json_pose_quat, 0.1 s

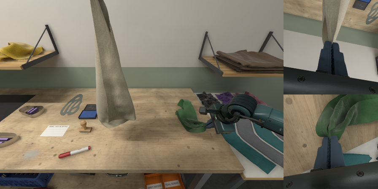R 483 -313 778, 41 1 -91, 91 1 41, 3. L 464 111 1267, 53 1 -85, 0 100 1, 2. Base. Head 0 34. Camera 118 0 1204, 83 0 -56, 0 -100 0
{"right": {"position": [0.483, -0.313, 0.778], "rotation": [0.148, 0.686, 0.697, 0.151], "gripper": 0.003}, "left": {"position": [0.464, 0.111, 1.267], "rotation": [0.273, 0.001, 0.962, 0.006], "gripper": 0.002}, "base": [0.000, 0.000, 0.000], "head": [0.000, 0.599]}

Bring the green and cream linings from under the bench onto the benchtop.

{"right": {"position": [0.461, -0.313, 0.756], "rotation": [0.127, 0.690, 0.701, 0.130], "gripper": 0.000}, "left": {"gripper": 0.000}}
